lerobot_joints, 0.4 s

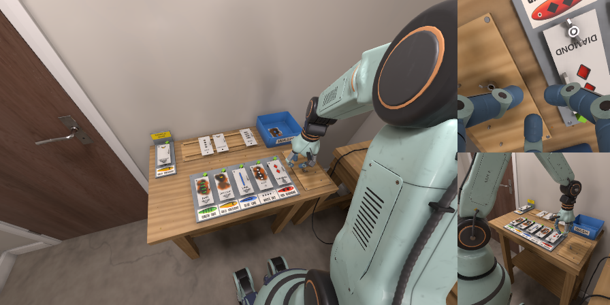R joints 26 14 115 6 42 -67, 365 -184 73, 0 0 -100, 80 60 0, 23, tips 0 -20 146, 17 10 146, -17 9 146. Torso joints 240. Base. Head -16 50. Camera 48 189 621, 62 -18 -77, -28 -96 0
{"j1.pos": 25.9, "j2.pos": 13.7, "j3.pos": 115.3, "j4.pos": 5.9, "j5.pos": 42.5, "j6.pos": -66.6, "grip.pos": 16, "thumb_x.pos": 0.0, "thumb_y.pos": -19.6, "thumb_z.pos": 145.9, "index_x.pos": 17.2, "index_y.pos": 9.6, "index_z.pos": 146.1, "middle_x.pos": -17.3, "middle_y.pos": 9.5, "middle_z.pos": 146.3, "t1.pos": 240.0, "forward.pos": 0.0, "left.pos": 0.0, "turn_left.pos": 0.0, "pan.pos": -16.0, "tilt.pos": 50.0}

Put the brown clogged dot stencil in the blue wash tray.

{"j1.pos": 11.2, "j2.pos": 11.1, "j3.pos": 119.0, "j4.pos": 2.9, "j5.pos": 40.9, "j6.pos": -90.8, "grip.pos": 17, "thumb_x.pos": 0.0, "thumb_y.pos": -20.1, "thumb_z.pos": 146.5, "index_x.pos": 17.8, "index_y.pos": 10.2, "index_z.pos": 146.3, "middle_x.pos": -17.6, "middle_y.pos": 9.7, "middle_z.pos": 146.5, "t1.pos": 240.0, "forward.pos": -0.1, "left.pos": 0.1, "turn_left.pos": 0.0, "pan.pos": -16.1, "tilt.pos": 49.9}
